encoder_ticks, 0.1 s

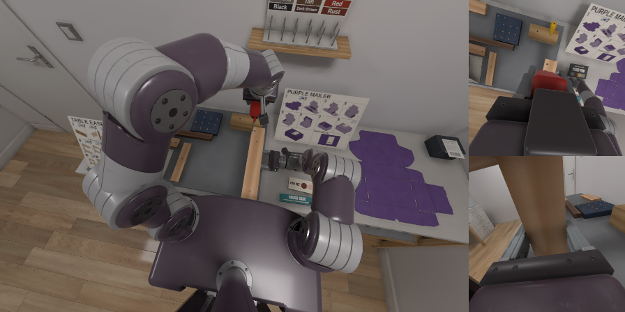R joints 8 87 45 31 -98 -92 -162, 431 -20 121, 0 100 -1, 100 0 0, 70. L joints -32 0 26 95 -28 38 54, 466 9 473, 48 4 -88, 5 -100 -1, 46. Torso joints 870. Base. Head 10 62. Camera 7 10 927, 46 8 -88, 17 -99 0
2142,3033,2555,2399,933,1005,201,70,1681,2050,2340,3132,1733,2482,2659,46,870,0,0,2048,2157,2754

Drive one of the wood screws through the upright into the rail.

2142,3034,2554,2400,934,1003,205,60,1649,2058,2343,3126,1732,2486,2685,36,870,0,0,2048,2159,2754
